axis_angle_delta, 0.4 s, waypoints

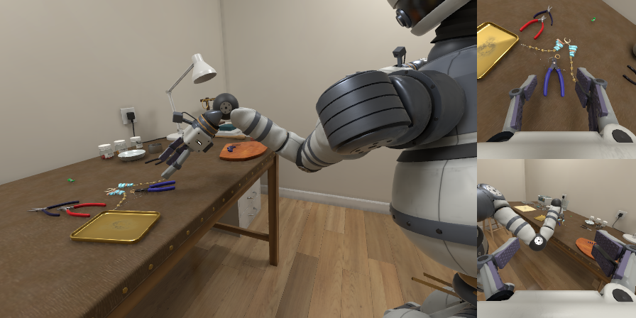R 333 -92 251, 7 99 -15, 98 -4 17, 120. L 402 503 70, 20 73 -65, 97 -7 23, 70. Camera -208 487 260, 91 -29 -30, -32 -95 -6

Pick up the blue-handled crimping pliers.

right position: 0.0 0.0 0.0; rotation: 0.37 -0.69 0.62 0.1
left position: 0.2 0.2 -0.7; rotation: 0.23 0.90 -0.36 0.6
